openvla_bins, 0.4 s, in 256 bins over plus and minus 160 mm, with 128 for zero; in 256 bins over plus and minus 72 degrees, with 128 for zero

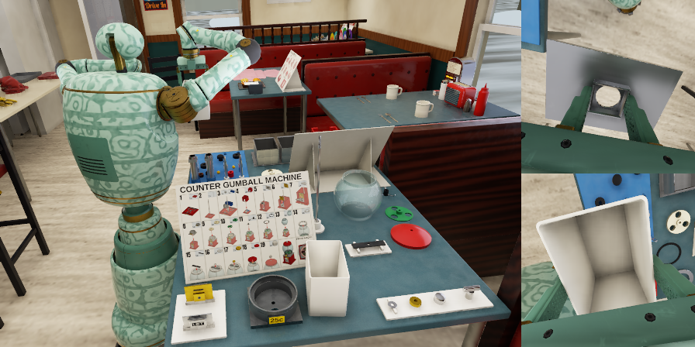R -278 -369 1486, 5 89 46, 99 -10 9, 100. L -601 -327 1757, 4 89 46, -99 9 -7, 43. Base. Camera 778, -4 -89 -46

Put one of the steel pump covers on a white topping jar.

128 128 128 128 128 128 207 128 128 128 128 128 128 76 135 129 128
